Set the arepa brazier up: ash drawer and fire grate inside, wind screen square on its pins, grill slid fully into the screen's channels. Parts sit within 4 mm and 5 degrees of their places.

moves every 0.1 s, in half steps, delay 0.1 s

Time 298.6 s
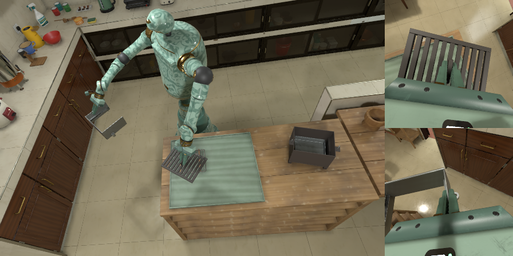C554 R271803522448567447429501570003e328764619 L441795404472585455415500553010e482690463

B478518517
B475520519
B473521521
B470523523
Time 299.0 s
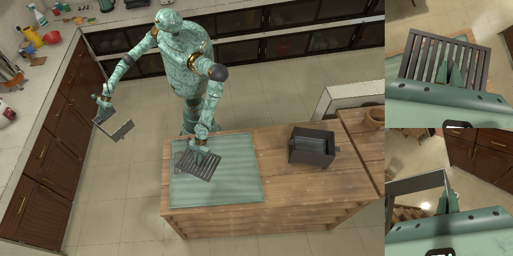C554 R287803512451567444425501567003e338764612 L463795404474585454413500549010e500690465

B468524524
B466526525
B464528527
B462529528
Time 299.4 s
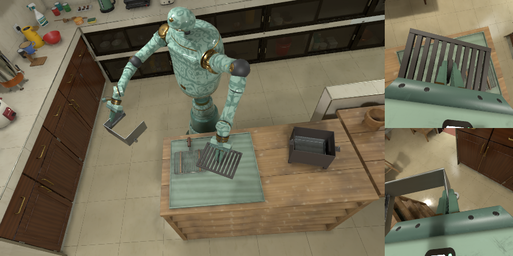C554 R310803501455567441421501561003e353764604 L494795405478585452409500542010e525690468

B461529529
L504490506 B461530530
B460531531
B460530530
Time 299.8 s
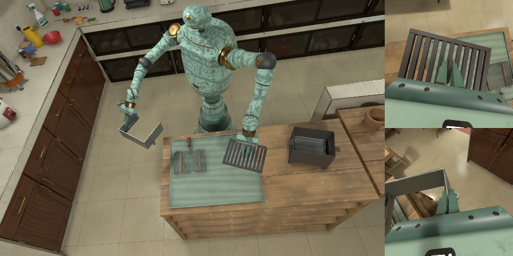C554 R340803489461567437416501554003e373764595 L531795410482585450406500534010e556690475

B460530530
B461530530
B461530530
B462529529
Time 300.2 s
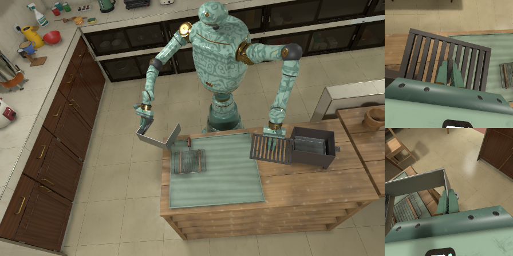C554 R370803479466567434411501546003e393764588 L568795418487585449403500525010e587690485

B463529528
B464528527
B466526525
B469524523
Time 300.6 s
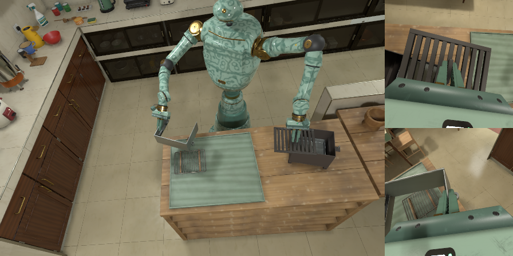C554 R399803472472567431408501538003e413764583 L601795428491585448401500517010e615690497

B471522522
B474520520
B476518518
B479517516
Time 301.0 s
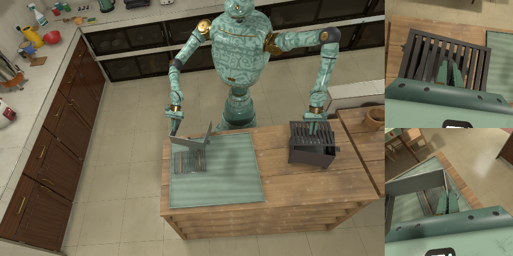C554 R422803469476567430405501532003e429764581 L626795438494585447401500511010e636690509

B481515515
B485512512
B488509509
B491507507
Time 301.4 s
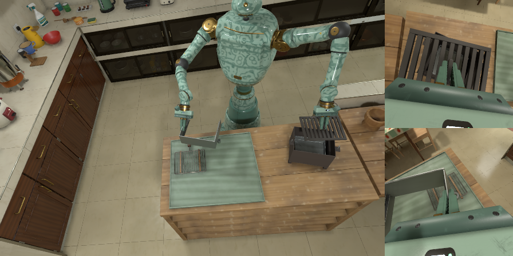C554 R436803468479567429404501528003e440764579 L642795445496585447400500507010e650690516

B495505504
hold
hold
hold
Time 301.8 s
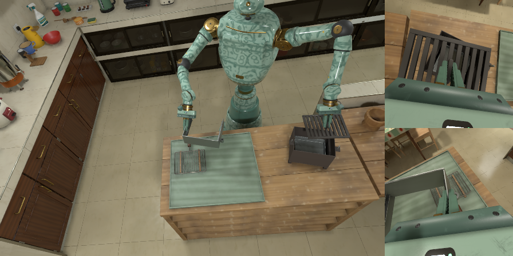C554 R440803468480567429404501527003e443764579 L645795447497585447400500506010e654690519

hold
hold
hold
hold
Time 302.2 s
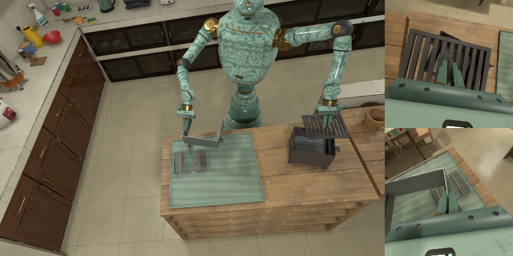C554 R439803468480567429404501527003e443764579 L645795447497585447400500506010e654690519

hold
hold
hold
hold
Le508504506
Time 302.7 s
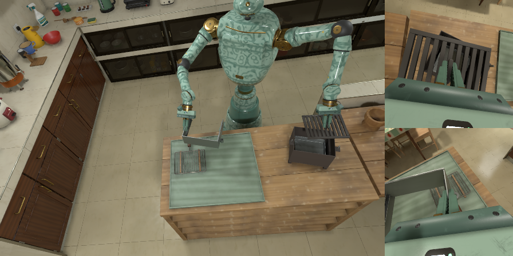C554 R439803468480567429404501527003e443764579 L645795447497585447400500506010e654690519

Le519512512
Le527516518
Le530522520
R500496504 Le536528522
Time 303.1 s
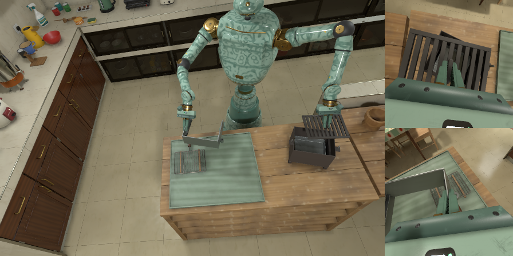C554 R439803468480567429404501527003e443764579 L645795447497585447400500506010e658692521

Le540536527
Le552550535
Le568572548
Le573576555
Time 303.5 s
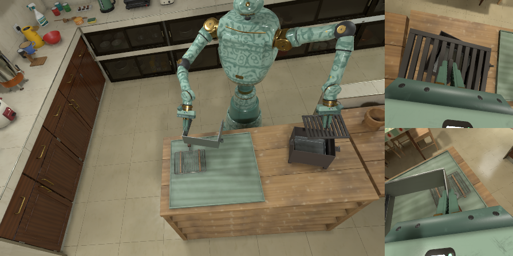C554 R439803468480567429404501527003e443764579 L645795447497585447400500506010e660694523

L498492504e591610568
Le562598547
Le529558523
L495490502e515536514
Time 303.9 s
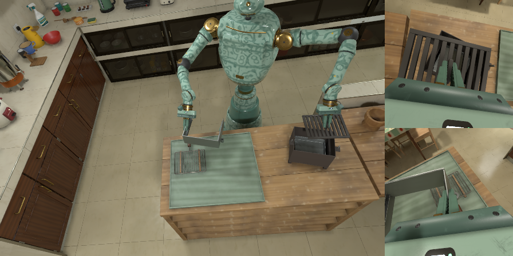C554 R440803468480567429404501527003e443764579 L646795447497585447400500505010e673710532

Le512530513
Le511528514
Le511530514
Le508528511
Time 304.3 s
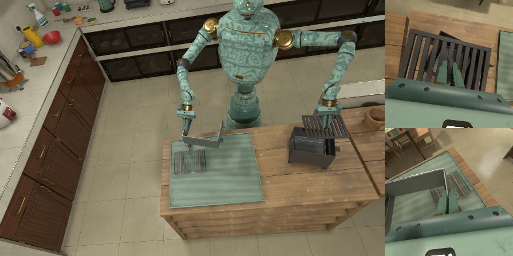C554 R439803468480567429404501527003e443764579 L645795447497585448400500505010e676717535

Le505522507
Le506524510
Le506528510
Le506528510
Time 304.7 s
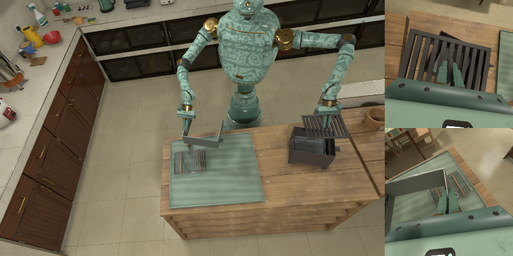C554 R439803468480567429404501527003e443764579 L645795447497585448400500505010e677723537

L497490501e503524504
Le504522511
Le504526513
Re498500504 Le504530511
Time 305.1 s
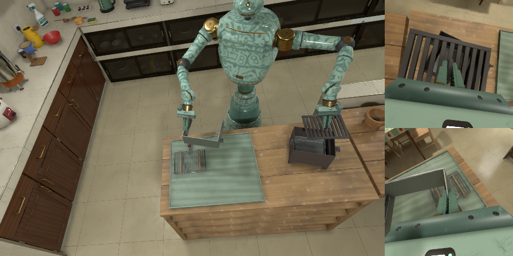C554 R439803468480567429404501527003e443764579 L645795447497585448400500505010e678728538

hold
L496490503497502501500
L498490504
hold
